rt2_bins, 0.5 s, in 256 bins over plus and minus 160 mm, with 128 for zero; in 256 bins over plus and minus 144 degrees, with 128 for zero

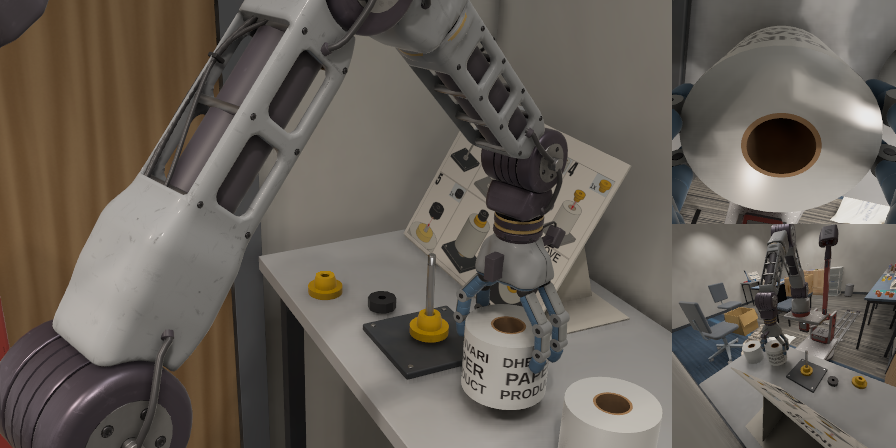R 835 178 103, 0 -1 -100, 32 -95 1, 97, tips 19 -59 147, 18 55 147, -18 55 147, -18 -58 147. Base. Camera 251 -612 691, 36 84 -41, 92 -40 0

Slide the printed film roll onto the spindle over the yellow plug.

0 125 180 216 128 128 135 89 128 128 128 128 128 128 128 128 128 128 128 128 128 128 128
